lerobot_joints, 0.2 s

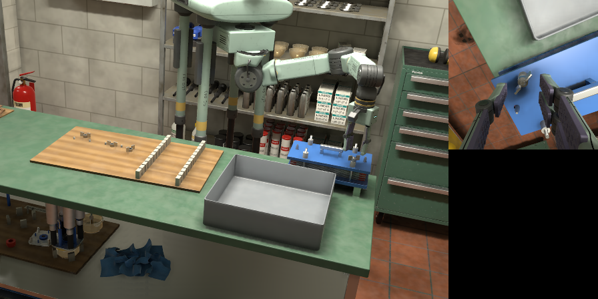R joints -55 107 85 84 74 97 35, 772 110 175, 0 0 -100, -91 -41 0, 45. Torso joints 603. Base. Camera 1988 -1041 870, -80 43 -42, 45 89 7
{"j1.pos": -55.4, "j2.pos": 106.8, "j3.pos": 84.6, "j4.pos": 84.4, "j5.pos": 73.6, "j6.pos": 97.0, "j7.pos": 35.3, "grip.pos": 37, "t1.pos": 602.8, "forward.pos": 0.0, "left.pos": 0.0, "turn_left.pos": 0.0}

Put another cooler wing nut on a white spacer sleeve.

{"j1.pos": -56.9, "j2.pos": 107.2, "j3.pos": 83.1, "j4.pos": 91.4, "j5.pos": 72.5, "j6.pos": 96.4, "j7.pos": 32.5, "grip.pos": 25, "t1.pos": 602.8, "forward.pos": 0.0, "left.pos": 0.0, "turn_left.pos": 0.0}
